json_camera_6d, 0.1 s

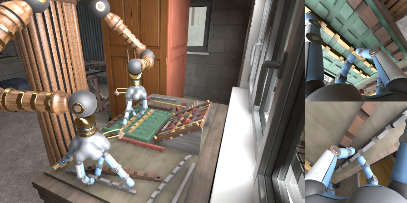R -209 267 650, 0 93 38, -34 35 -87, 16, tips 0 -18 179, 146 0 157, 0 17 178, -146 0 157. L -95 77 1065, 0 94 34, -91 -15 40, 5, tips 0 11 178, 127 0 172, 0 -13 179, -127 0 172. Base. Camera 531, -1 -93 -38
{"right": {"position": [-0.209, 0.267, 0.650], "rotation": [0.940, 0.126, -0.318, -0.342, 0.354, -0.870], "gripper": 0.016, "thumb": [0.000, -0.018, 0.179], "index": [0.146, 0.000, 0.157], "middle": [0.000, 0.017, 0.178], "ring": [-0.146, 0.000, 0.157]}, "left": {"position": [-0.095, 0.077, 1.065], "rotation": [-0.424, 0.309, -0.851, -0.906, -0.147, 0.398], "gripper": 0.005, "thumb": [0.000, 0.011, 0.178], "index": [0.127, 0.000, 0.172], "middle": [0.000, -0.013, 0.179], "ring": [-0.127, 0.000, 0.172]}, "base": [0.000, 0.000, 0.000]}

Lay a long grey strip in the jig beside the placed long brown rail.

{"right": {"position": [-0.209, 0.267, 0.650], "rotation": [0.940, 0.126, -0.318, -0.342, 0.354, -0.870], "gripper": 0.009, "thumb": [0.000, -0.013, 0.179], "index": [0.146, 0.000, 0.157], "middle": [0.000, 0.013, 0.179], "ring": [-0.146, 0.000, 0.157]}, "left": {"position": [-0.095, 0.077, 1.065], "rotation": [-0.424, 0.308, -0.852, -0.906, -0.148, 0.397], "gripper": 0.000, "thumb": [0.000, 0.002, 0.173], "index": [0.130, 0.000, 0.171], "middle": [0.000, 0.001, 0.171], "ring": [-0.125, 0.000, 0.173]}, "base": [0.000, 0.000, 0.000]}
